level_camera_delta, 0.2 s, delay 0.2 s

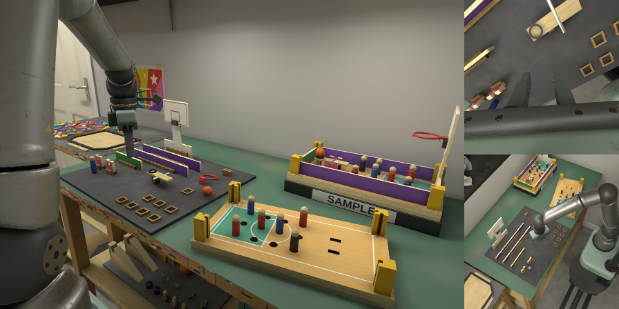R -287 258 761, 0 100 0, 38 -1 -92, 32. Base. Camera 1221, 0 33 94, 100 -1 0

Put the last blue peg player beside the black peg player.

R398501553500499500500
